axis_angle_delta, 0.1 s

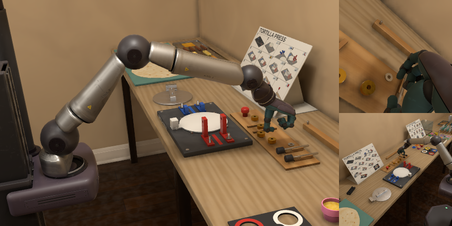R 748 -91 65, -1 0 -100, 100 3 -1, 18, tips 17 23 107, 17 70 108, 6 43 74, -10 40 66, -21 39 59. Base. Camera 119 -1224 682, 21 90 -39, 96 -26 -7

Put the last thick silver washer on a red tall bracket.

position: 2.9 -1.7 -0.1; rotation: -0.17 -0.21 -0.96 1.7; gripper: 1.8; thumb: 0.0 0.0 0.0; index: 0.0 0.1 0.0; middle: 0.0 0.0 0.0; ring: 0.0 0.0 0.0; little: 0.0 0.0 0.0
base: 0.0 0.0 0.0
